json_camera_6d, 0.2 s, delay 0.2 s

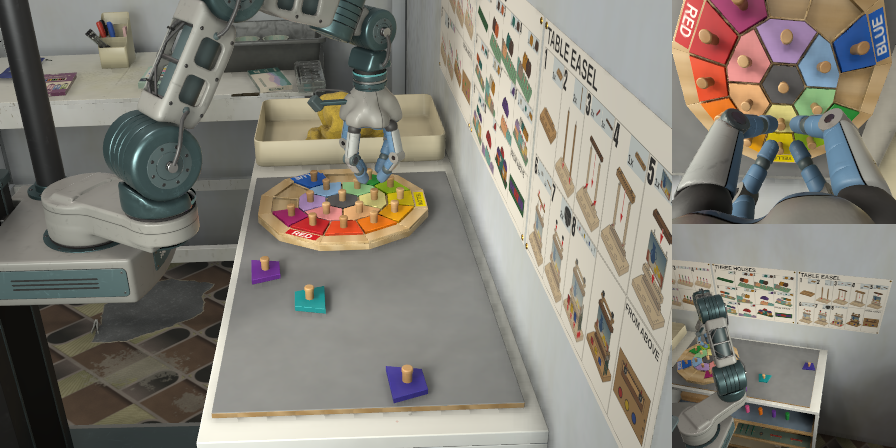R 66 -99 1422, 4 88 47, 65 -38 66, 29, tips 0 -24 157, 23 0 157, 0 24 157, -23 0 158. Base. Camera 655, -3 -89 -46
{"arm": {"position": [0.066, -0.099, 1.422], "rotation": [-0.758, -0.281, 0.589, 0.652, -0.382, 0.655], "gripper": 0.029, "thumb": [0.000, -0.024, 0.157], "index": [0.023, 0.000, 0.157], "middle": [0.000, 0.024, 0.157], "ring": [-0.023, 0.000, 0.158]}, "base": [0.000, 0.000, 0.000]}

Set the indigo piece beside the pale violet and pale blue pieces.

{"arm": {"position": [0.071, -0.047, 1.320], "rotation": [-0.764, -0.274, 0.584, 0.644, -0.379, 0.664], "gripper": 0.028, "thumb": [0.000, -0.024, 0.157], "index": [0.023, 0.000, 0.157], "middle": [0.000, 0.024, 0.157], "ring": [-0.023, 0.000, 0.157]}, "base": [0.000, 0.000, 0.000]}
